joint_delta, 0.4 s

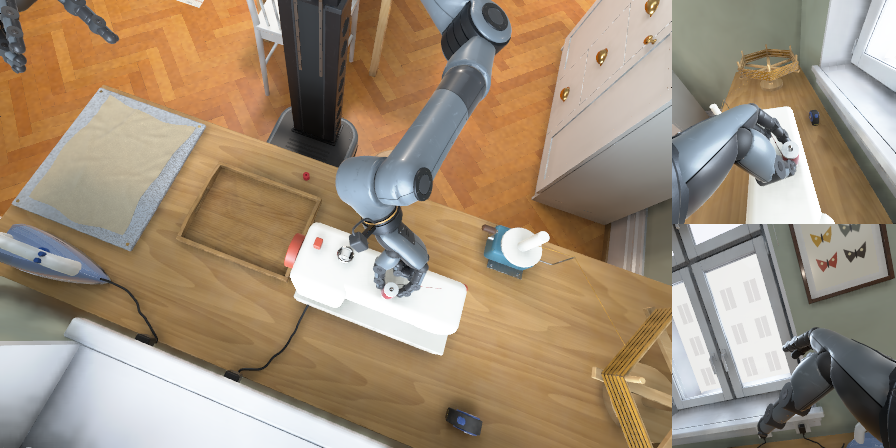R joints 26 65 -7 126 -136 41 -91, 569 -95 552, 49 76 -42, 85 -32 41, 96, tips 17 -13 122, 29 106 124, 6 107 125, -18 107 121. L joints 44 64 -32 75 -147 85 -58, 676 470 312, 51 0 -86, 17 -98 10, 9, tips 16 -29 123, 25 -64 125, 6 -44 71, -13 -40 63. Torso joints 765. Camera 810 385 930, -32 -8 -94, -35 94 4

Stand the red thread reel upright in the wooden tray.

R500501501500501500500500 L518514522513510535476491t502490498i499510497m500500495r500500496
